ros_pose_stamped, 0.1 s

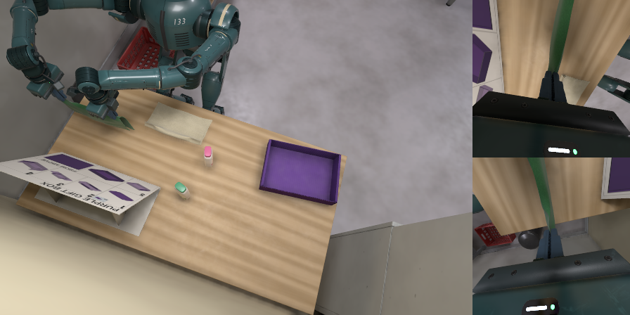R 523 -245 975, 0 1 -100, 100 0 0, 2. L 523 -41 971, 0 -1 -100, -100 0 0, 2. Base. Camera 859 491 1883, -34 -6 -94, -32 94 5
right_pose: {position: {x: 0.5227, y: -0.2450, z: 0.9748}, orientation: {x: -0.707, y: -0.707, z: -0.006, w: 0.003}}
right_gripper: {position: 0.0021}
left_pose: {position: {x: 0.5229, y: -0.0410, z: 0.9706}, orientation: {x: 0.708, y: -0.706, z: 0.002, w: 0.004}}
left_gripper: {position: 0.0023}
base: {forward: 0.0000, left: 0.0000, turn_left: 0.000}

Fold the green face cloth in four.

right_pose: {position: {x: 0.5175, y: -0.2453, z: 0.9712}, orientation: {x: -0.707, y: -0.707, z: -0.009, w: -0.001}}
right_gripper: {position: 0.0000}
left_pose: {position: {x: 0.5177, y: -0.0411, z: 0.9671}, orientation: {x: 0.708, y: -0.706, z: 0.008, w: 0.001}}
left_gripper: {position: 0.0009}
